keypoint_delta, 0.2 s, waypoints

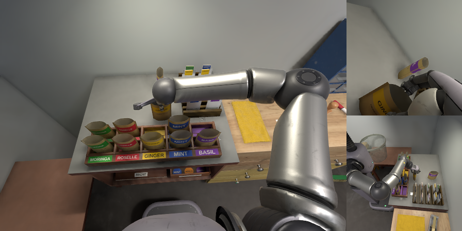R -48 490 373, 0 100 0, -15 0 99, 32, tips 13 15 105, 20 60 106, 6 60 105, -8 34 55. Base. Head -4 57. Camera 589, 0 84 54, 100 0 0

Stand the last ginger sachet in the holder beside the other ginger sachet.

R500499500497499518502499482t500503500i500493500m500495500r500500500 B500500500
